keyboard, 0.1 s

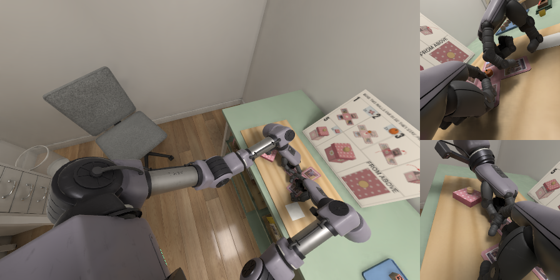R 363 654 128, -37 91 18, 26 -8 96, 25, tips 15 19 109, 23 74 110, 5 44 74, -11 40 66, -27 38 59. L 379 679 223, 11 96 -25, -81 23 53, 0, tips 32 -78 94, 26 -110 121, 5 -40 64, -11 -37 59, -27 -36 54. Base. Camera 680, 0 87 50, 100 0 0

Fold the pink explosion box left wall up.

R> x1
